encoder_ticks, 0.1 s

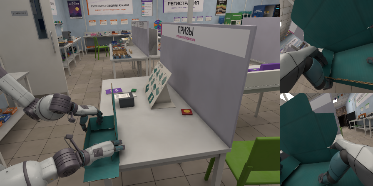R joints 32 29 -23 97 54 -28 32, 737 -102 807, 23 78 -58, 97 -14 20, 78, tips 25 10 153, 30 108 154, 6 109 155. L joints 45 11 -45 108 -25 -113 60, 641 56 844, 3 25 -97, -83 -54 -16, 61, tips 20 -16 153, 30 -98 155, 6 -98 154. Torso joints 493. Base. Camera 792 -832 1400, 13 91 -39, 99 -16 -3
2408,2374,1791,3152,2668,1726,2406,78,25,10,153,30,108,154,6,109,155,2563,2171,1536,3282,1762,760,2731,61,20,-16,153,30,-98,155,6,-98,154,493,0,0,2048

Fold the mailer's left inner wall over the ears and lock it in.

2403,2367,1782,3137,2659,1761,2377,81,-1,5,150,29,105,155,6,108,154,2556,2166,1554,3270,1784,770,2733,61,21,-17,154,30,-97,155,6,-98,155,492,0,0,2048
